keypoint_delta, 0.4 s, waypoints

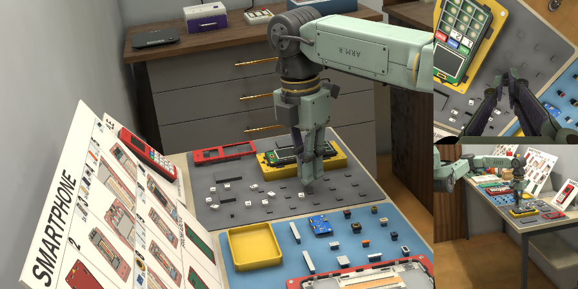R 95 462 911, 0 100 0, 63 0 -77, 9. Base. Camera 1259, -6 39 92, 99 14 0

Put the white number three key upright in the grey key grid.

R505470565496499485506499514 B500500500
